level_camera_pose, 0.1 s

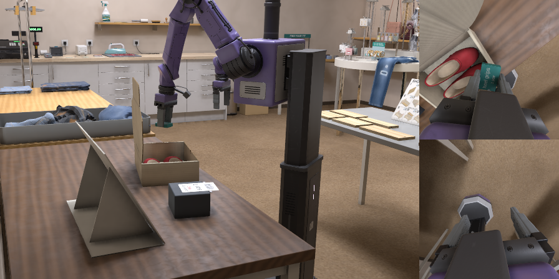R 66 404 2386, 0 100 3, 50 -3 86, 94. L -178 408 1952, -9 99 5, 49 0 87, 39. Base. Camera 1379, 0 24 97, 100 -2 0
R516601847500600503550497586094 L455602738491599505549500587039 B500500500

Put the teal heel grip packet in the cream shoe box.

R516601847501600503550497586094 L455602739491599505549500587038 B467499525
